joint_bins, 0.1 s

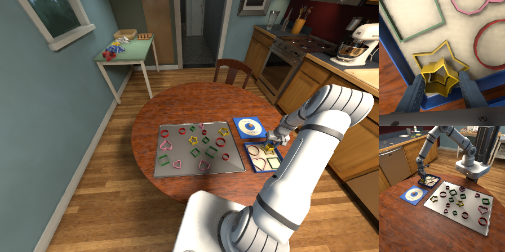R joints 18 47 96 -1 37 -22, 603 -178 804, 0 -1 -100, -9 100 -1, 47. Torso joints 488. Base. Camera -2 176 1517, 62 22 -75, 33 -94 0

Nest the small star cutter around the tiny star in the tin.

128 131 127 128 126 128 101 128 128 128 128
